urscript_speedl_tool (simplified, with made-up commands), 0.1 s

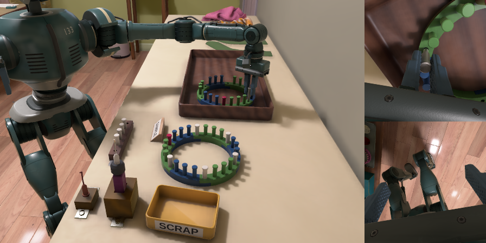R -502 327 679, 0 100 0, -91 0 -42, 110. L 249 482 1018, 1 100 -2, -76 2 65, 14. Base. Camera 554, 0 52 86, 100 0 0

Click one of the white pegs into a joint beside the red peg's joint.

right: speedl(in_tool([0.000, 0.000, 0.000, 0.00, 0.00, 0.00]), a=5)
right: rq_move(0)
left: speedl(in_tool([-0.005, 0.001, 0.021, 0.00, 0.00, 0.00]), a=5)
left: rq_move(254)
set_base([0.000, 0.000, 0.00])
